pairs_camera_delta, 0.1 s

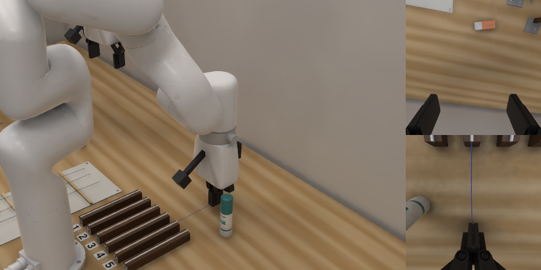R 28 130 1170, -1 86 51, -63 -40 66, 0. L -243 -196 1357, 0 86 51, -75 -34 57, 89. Camera 752, 0 -86 -51

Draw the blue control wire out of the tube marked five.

R: position x=+24 y=-9 z=+16 rotation rx=-0.1 ry=-0.1 rz=-0.1 grip=+1 | L: position x=+0 y=+0 z=+0 rotation rx=+0.0 ry=+0.0 rz=+0.0
